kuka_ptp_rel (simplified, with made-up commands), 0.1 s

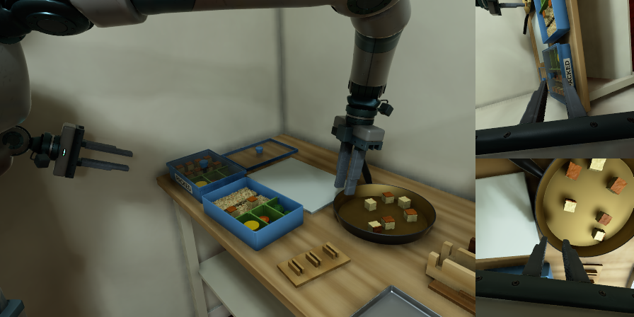R joints 60 91 -100 82 -72 57 49, 320 -711 78, -7 17 -98, -92 -39 0, 31. L joints -7 9 -42 131 21 -59 74, 375 -139 157, 42 -79 -44, -25 37 -89, 30. Torso joints 866. Base. Camera -441 -532 512, 91 10 -41, 7 -99 -9

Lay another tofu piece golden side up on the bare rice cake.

R: PTP_REL {A1 -0.80, A2 -0.23, A3 -0.07, A4 -1.01, A5 -1.43, A6 -2.21, A7 1.31}
